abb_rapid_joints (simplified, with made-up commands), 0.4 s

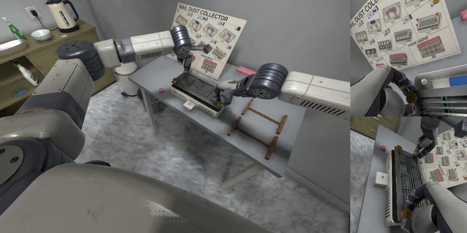R joints 94 32 -101 108 66 -50 43, 535 1 93, 1 1 -100, 72 69 2, 17, tips 16 31 124, 24 62 125, 6 64 126, -9 40 58, -21 40 53. L joints 84 38 -86 84 52 -69 61, 694 208 94, 2 1 -100, -99 -16 -2, 19, tips 15 -29 124, 23 -63 125, 6 -63 125, -10 -40 66, -22 -39 60. Torso joints 598. Base. Head 23 54. Camera 117 28 520, 54 23 -81, 39 -92 0
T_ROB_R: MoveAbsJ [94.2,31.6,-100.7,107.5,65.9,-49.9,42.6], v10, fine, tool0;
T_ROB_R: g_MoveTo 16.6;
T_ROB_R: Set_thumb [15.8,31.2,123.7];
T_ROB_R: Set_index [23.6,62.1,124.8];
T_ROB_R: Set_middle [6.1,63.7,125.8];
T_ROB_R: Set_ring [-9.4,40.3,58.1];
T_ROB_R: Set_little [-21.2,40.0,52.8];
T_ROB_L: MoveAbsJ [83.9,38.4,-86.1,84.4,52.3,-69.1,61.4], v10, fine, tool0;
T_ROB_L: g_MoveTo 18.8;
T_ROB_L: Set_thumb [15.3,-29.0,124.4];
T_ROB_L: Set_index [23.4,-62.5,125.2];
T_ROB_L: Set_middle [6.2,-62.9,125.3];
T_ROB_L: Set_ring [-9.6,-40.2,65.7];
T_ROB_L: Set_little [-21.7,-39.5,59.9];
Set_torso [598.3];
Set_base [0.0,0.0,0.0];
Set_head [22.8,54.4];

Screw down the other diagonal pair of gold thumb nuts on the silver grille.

T_ROB_R: MoveAbsJ [94.1,23.0,-100.3,109.9,52.2,-77.0,89.0], v100, fine, tool0;
T_ROB_R: g_MoveTo 2.4;
T_ROB_R: Set_thumb [14.8,37.3,122.7];
T_ROB_R: Set_index [22.8,59.3,123.7];
T_ROB_R: Set_middle [6.2,58.4,124.0];
T_ROB_R: Set_ring [-10.3,42.3,56.2];
T_ROB_R: Set_little [-21.2,41.3,51.3];
T_ROB_L: MoveAbsJ [82.3,42.6,-83.4,77.6,80.0,-51.7,7.4], v80, fine, tool0;
T_ROB_L: g_MoveTo 3.7;
T_ROB_L: Set_thumb [14.3,-33.6,123.4];
T_ROB_L: Set_index [23.2,-61.0,124.8];
T_ROB_L: Set_middle [6.4,-61.2,124.8];
T_ROB_L: Set_ring [-9.6,-40.3,65.7];
T_ROB_L: Set_little [-21.5,-39.5,59.5];
Set_torso [599.9];
